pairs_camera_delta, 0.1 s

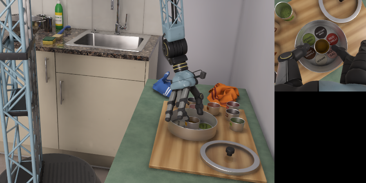R 226 86 1330, 27 96 0, -68 19 -71, 72, tips 0 -47 176, 30 124 157, 0 48 178, -30 124 157. Camera 642, 5 -93 -37

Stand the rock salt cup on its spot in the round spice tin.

position x=+2 y=-11 z=+6 rotation rx=+1.4 ry=-9.2 rz=-2.4 grip=-1 thumb thumb_x=+0 thumb_y=+0 thumb_z=+0 index index_x=+0 index_y=+0 index_z=+0 middle middle_x=+0 middle_y=+1 middle_z=+1 ring ring_x=+0 ring_y=+0 ring_z=+0
